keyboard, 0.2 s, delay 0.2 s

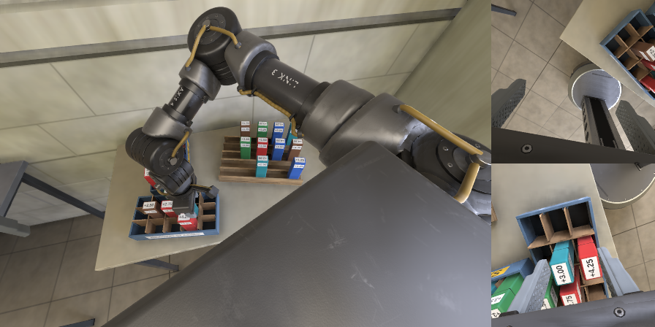R -166 583 217, 0 100 0, 6 0 -100, 58. L -487 383 56, 0 100 0, 82 0 57, 110. Base. Head -35 57. Camera 1620, 0 84 54, 100 0 0

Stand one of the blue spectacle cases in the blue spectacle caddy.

R> d46 r7 w25 e1
